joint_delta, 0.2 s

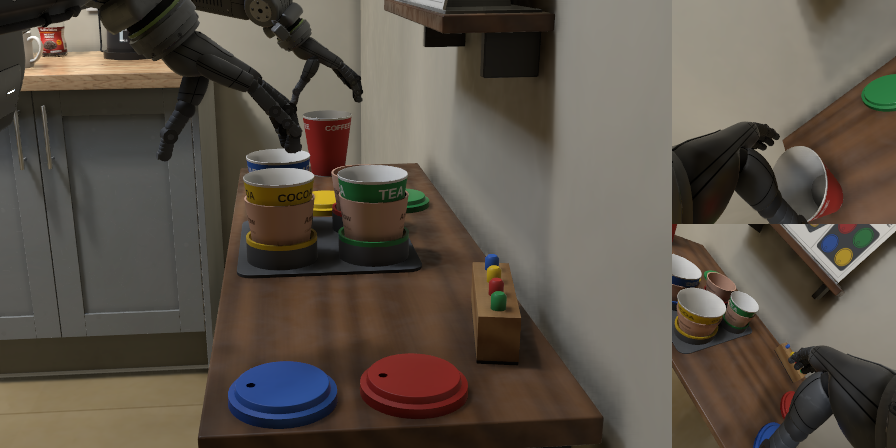R joints 129 88 -117 131 -100 65 -148, 429 -299 202, 0 0 -100, 97 26 0, 81, tips 13 -21 98, 18 99 98, 3 99 100, -10 99 97, -24 97 79. L joints 113 70 -121 95 73 -50 41, 572 403 135, 0 0 -100, -99 -13 0, 81, tips 13 20 98, 17 -99 98, 3 -99 100, -11 -99 97, -23 -94 81. Torso joints 662. Base. Camera 472 -1075 370, 7 95 -30, 100 -8 -1

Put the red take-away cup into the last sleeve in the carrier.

Rt500500500i500500500m500500501r500499501l500500500 L500501500497498501498500t499501500i500500500m500500500r500500500l499498498 B500500500
